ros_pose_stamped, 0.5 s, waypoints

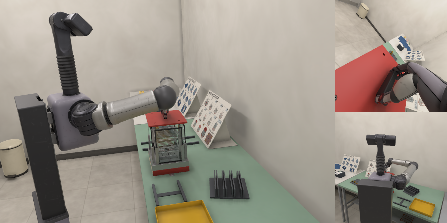R 505 67 1068, 1 0 -100, 37 93 0, 65, tips 13 2 105, 18 80 106, 3 80 105, -11 77 102. Base. Camera -156 -1134 1503, 47 83 -29, 86 -51 -6
pose: {position: {x: 0.5048, y: 0.0669, z: 1.0685}, orientation: {x: 0.190, y: 0.982, z: 0.000, w: 0.006}}
gripper: {position: 0.0649}
thumb: {thumb_x: 0.0128, thumb_y: 0.0022, thumb_z: 0.1053}
index: {index_x: 0.0178, index_y: 0.0799, index_z: 0.1060}
middle: {middle_x: 0.0032, middle_y: 0.0796, middle_z: 0.1053}
ring: {ring_x: -0.0105, ring_y: 0.0766, ring_z: 0.1025}
base: {forward: 0.0000, left: 0.0000, turn_left: 0.000}

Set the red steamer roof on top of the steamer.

pose: {position: {x: 0.5049, y: 0.0666, z: 1.0598}, orientation: {x: 0.190, y: 0.982, z: 0.000, w: 0.006}}
gripper: {position: 0.0507}
thumb: {thumb_x: 0.0138, thumb_y: 0.0295, thumb_z: 0.1032}
index: {index_x: 0.0171, index_y: 0.0662, index_z: 0.1076}
middle: {middle_x: 0.0033, middle_y: 0.0689, middle_z: 0.1045}
ring: {ring_x: -0.0105, ring_y: 0.0766, ring_z: 0.1024}
base: {forward: 0.0000, left: -0.0001, turn_left: 0.000}
